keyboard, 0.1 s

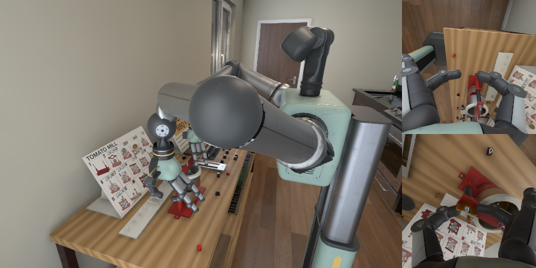R -28 485 953, -1 100 0, 34 1 -94, 27, tips 0 -23 129, 23 97 133, 0 21 130, -23 98 134. L -100 422 549, 1 100 1, -94 0 33, 27, tips 0 23 129, 23 -100 131, 0 -21 131, -23 -102 129. Base. Camera 676, 0 36 93, 100 -1 0

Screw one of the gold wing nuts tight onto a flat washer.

R> r4 w1 z7 middle 0 -1 0
